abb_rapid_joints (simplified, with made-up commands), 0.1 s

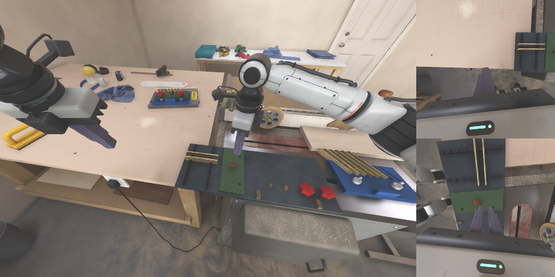R joints 87 27 -78 92 87 -101 -3, 479 -106 1011, 0 -1 -100, 93 -38 0, 15. L joints 98 64 -70 127 93 -101 63, 408 260 1113, 31 0 -95, 0 -100 0, 0. Torso joints 403. Base. Head 0 44. Camera 152 0 1375, 72 0 -69, 0 -100 0
T_ROB_R: MoveAbsJ [86.6,26.7,-77.8,92.1,87.3,-101.2,-3.1], v10, fine, tool0;
T_ROB_R: g_MoveTo 15.4;
T_ROB_L: MoveAbsJ [97.7,64.0,-69.8,126.9,93.0,-101.4,62.7], v10, fine, tool0;
T_ROB_L: g_MoveTo 0.0;
Set_torso [402.5];
Set_base [0.0,0.0,0.0];
Set_head [0.0,44.0];

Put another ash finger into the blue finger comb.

T_ROB_R: MoveAbsJ [88.3,16.8,-79.5,85.5,87.5,-99.7,-6.0], v400, fine, tool0;
T_ROB_L: MoveAbsJ [98.0,63.9,-69.6,126.6,93.4,-101.6,62.5], v20, fine, tool0;
T_ROB_L: g_MoveTo 0.4;
Set_torso [399.6];
Set_base [-0.1,0.0,0.0];
Set_head [0.1,43.9];
